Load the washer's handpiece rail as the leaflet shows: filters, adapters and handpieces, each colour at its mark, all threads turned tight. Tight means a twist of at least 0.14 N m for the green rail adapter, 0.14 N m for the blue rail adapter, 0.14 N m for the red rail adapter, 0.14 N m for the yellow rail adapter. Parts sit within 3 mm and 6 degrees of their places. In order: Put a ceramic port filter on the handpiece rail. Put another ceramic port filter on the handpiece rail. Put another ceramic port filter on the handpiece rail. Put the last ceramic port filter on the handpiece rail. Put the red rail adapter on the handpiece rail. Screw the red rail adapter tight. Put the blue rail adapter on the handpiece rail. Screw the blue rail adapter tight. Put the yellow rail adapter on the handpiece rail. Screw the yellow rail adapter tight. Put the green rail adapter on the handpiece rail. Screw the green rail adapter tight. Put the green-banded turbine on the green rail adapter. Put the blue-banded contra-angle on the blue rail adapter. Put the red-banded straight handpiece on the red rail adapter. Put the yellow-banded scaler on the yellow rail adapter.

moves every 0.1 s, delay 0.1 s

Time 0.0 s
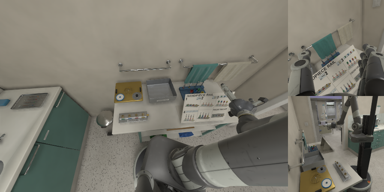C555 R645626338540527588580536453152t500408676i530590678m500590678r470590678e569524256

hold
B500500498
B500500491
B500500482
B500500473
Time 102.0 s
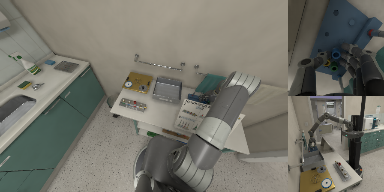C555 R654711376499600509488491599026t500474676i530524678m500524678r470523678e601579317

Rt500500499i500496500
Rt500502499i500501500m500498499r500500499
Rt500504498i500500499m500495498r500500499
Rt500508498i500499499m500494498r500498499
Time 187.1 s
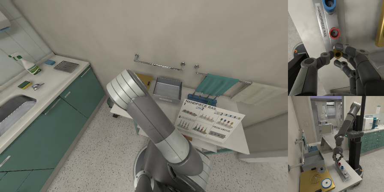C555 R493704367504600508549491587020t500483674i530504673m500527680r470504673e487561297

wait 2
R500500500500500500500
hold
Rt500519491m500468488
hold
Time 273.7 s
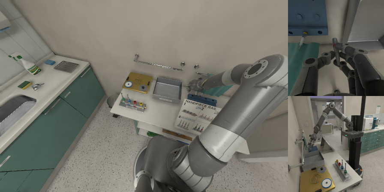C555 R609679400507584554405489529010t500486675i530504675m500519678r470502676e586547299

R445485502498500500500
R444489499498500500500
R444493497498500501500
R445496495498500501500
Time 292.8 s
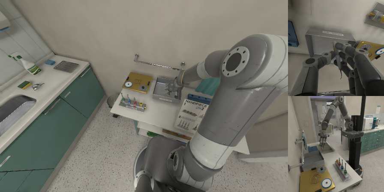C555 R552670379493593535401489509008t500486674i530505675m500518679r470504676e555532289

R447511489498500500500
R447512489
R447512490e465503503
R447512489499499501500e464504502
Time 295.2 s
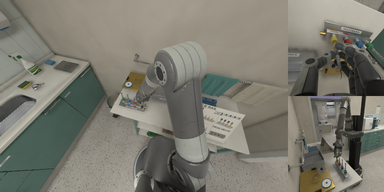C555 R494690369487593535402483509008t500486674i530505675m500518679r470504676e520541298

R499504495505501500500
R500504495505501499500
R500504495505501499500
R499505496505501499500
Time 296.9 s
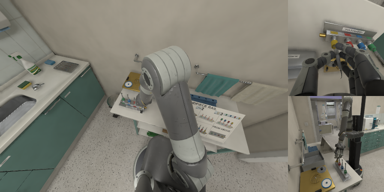C555 R493695367489588545402483509013t500484675i530507675m500520679r470506675e513543297

R499492496t500488501i500515502r500517502
R499485493t500491501i500513502m500503499r500515502
R498478489t500495501i500508502
R497474487i500504501m500499500r500504501
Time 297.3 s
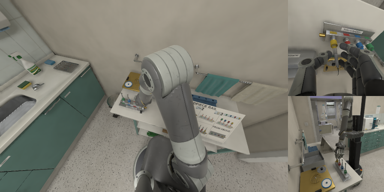C555 R493690365489588545402483509028t500474675i530522677m500526678r470522677e514539291

R496473490499500498500
R494476493498499496500
R492477496498499496500i500501500r500501500
R490478501497499495500
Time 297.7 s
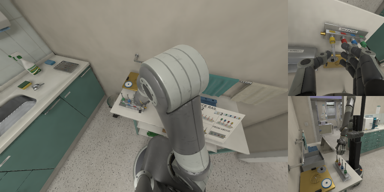C555 R491679361491589544401486508029t500473675i530524678m500525678r470524678e511534277

R489479505496499492500
R488480507496498491500
R489480506497498493500
R493481505498499495500
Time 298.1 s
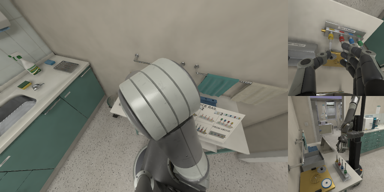C555 R487671362498592539400495506029t500473675i530525678m500525678r470525678e505534270

R497489503499500497500
R499497501
hold
hold
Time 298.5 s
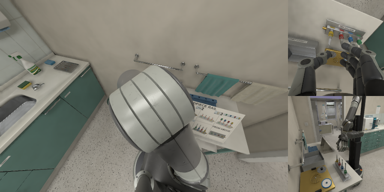C555 R485666363502593537400500506029t500473675i530525678m500525678r470525678e503535267

hold
hold
hold
hold
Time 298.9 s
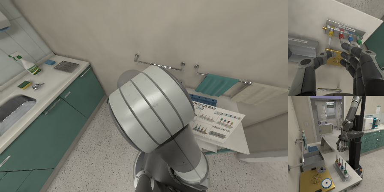C555 R485666363502593538400500506029t500473675i530525678m500525678r470525678e503535267

hold
hold
hold
hold
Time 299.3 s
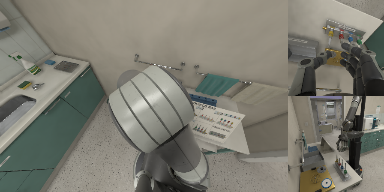C555 R485666363502593538400500506029t500473675i530525678m500525678r470525678e503535267

hold
hold
hold
hold
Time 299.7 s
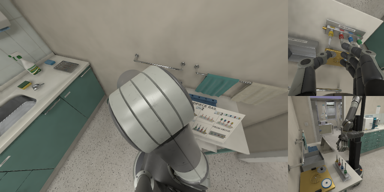C555 R485666363502593538400500506029t500473675i530525678m500525678r470525678e503535267

done
